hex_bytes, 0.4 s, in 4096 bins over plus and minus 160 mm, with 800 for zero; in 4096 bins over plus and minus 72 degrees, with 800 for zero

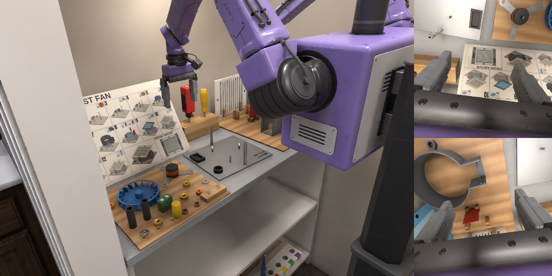R 225 292 1076, -1 100 0, -80 0 -60, 94. L -103 291 893, -1 100 0, -80 -1 -60, 94. Base. Camera 522, -2 44 90, 100 5 0

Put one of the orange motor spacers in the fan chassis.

8008008008008008000008008008008008027F9000801801967
